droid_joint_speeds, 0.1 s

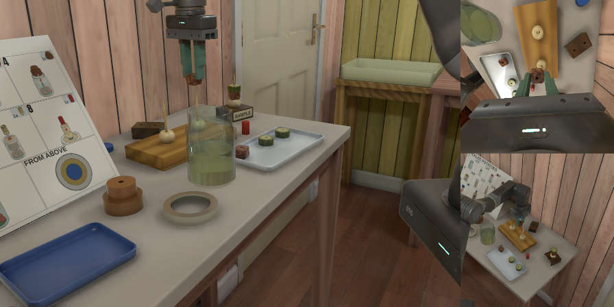R joints 22 43 57 0 81 -68, 591 -287 170, -1 1 -100, 72 -70 -1, 27. Torso joints 435. Camera 551 628 340, -4 -93 -37, -100 5 -2

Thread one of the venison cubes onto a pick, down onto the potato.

[0.03, 0.05, -0.08, 0.00, -0.01, -0.19, 0.76, 0.000]
